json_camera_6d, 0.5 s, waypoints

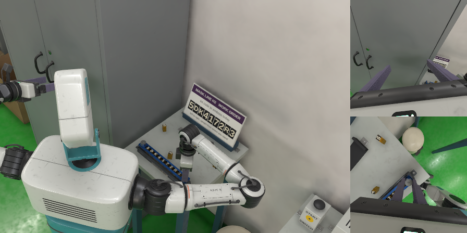R 41 244 1632, -5 69 72, -10 71 -69, 25. L -454 -132 1492, 56 -25 79, 83 13 -54, 128. Base. Camera 1405, 5 -70 -72
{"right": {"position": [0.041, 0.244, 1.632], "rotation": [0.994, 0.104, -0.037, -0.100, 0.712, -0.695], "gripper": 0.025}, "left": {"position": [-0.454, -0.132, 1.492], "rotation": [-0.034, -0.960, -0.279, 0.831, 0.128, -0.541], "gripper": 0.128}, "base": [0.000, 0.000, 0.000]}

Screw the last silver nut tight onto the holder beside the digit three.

{"right": {"position": [0.041, 0.246, 1.633], "rotation": [0.830, 0.425, -0.361, -0.555, 0.579, -0.597], "gripper": 0.040}, "left": {"position": [-0.454, -0.132, 1.493], "rotation": [-0.034, -0.960, -0.279, 0.831, 0.128, -0.541], "gripper": 0.128}, "base": [0.000, 0.000, 0.000]}
